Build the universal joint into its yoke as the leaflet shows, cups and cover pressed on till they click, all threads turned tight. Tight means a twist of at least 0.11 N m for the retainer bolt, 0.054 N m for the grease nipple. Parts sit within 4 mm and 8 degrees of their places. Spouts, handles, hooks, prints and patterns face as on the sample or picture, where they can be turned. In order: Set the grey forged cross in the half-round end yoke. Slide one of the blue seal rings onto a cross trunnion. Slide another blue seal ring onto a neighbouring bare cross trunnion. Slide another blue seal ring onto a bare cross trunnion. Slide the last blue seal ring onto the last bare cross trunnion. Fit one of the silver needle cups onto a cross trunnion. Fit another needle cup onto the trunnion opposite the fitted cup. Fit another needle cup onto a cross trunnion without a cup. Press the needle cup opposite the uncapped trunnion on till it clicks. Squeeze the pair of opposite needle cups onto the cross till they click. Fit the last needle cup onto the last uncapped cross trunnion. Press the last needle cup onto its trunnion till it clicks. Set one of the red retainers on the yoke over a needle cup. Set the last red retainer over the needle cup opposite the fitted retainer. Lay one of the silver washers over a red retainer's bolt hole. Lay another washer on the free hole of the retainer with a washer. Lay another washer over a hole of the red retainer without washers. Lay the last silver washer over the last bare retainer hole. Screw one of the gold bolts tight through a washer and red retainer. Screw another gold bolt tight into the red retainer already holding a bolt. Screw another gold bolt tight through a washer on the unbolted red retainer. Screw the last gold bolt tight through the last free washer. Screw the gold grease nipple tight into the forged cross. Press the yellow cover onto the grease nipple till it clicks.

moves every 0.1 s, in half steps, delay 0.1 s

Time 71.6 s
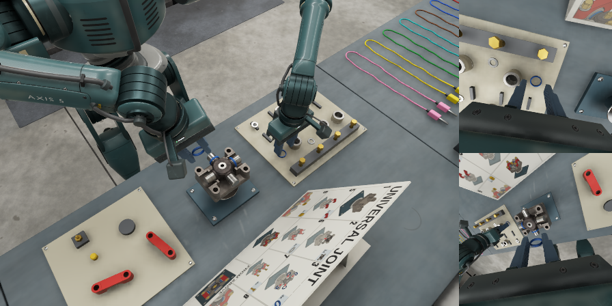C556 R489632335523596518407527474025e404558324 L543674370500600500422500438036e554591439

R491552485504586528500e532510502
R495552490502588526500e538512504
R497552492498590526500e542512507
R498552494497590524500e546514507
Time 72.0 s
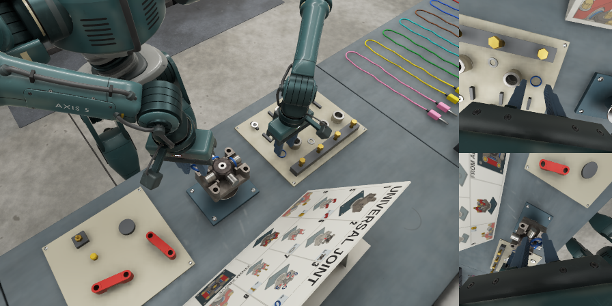C556 R488642333511599508407507535025e411561324 L543674370500600500422500438036e554591439

R502550496495584520500
R502544500493574516500
R502534502493554512500
R504524502
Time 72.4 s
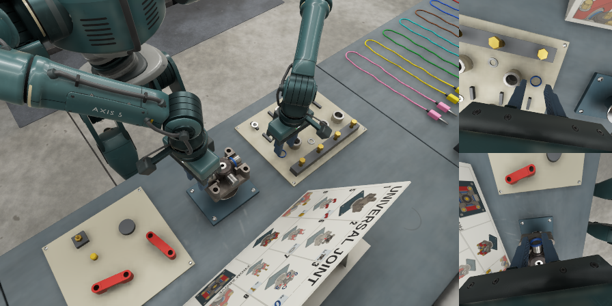C556 R488652333500600500436500577025e421562328 L543674370500600500422500438036e554591439

R504516502
hold
hold
R500500500500500500500
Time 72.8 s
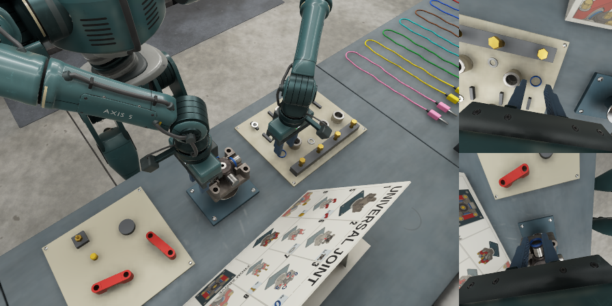C556 R488654333500600500438500578025e422563328 L543674370500600500422500438036e554591439

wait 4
R502502502
R504504504502500498500
hold
R502500500
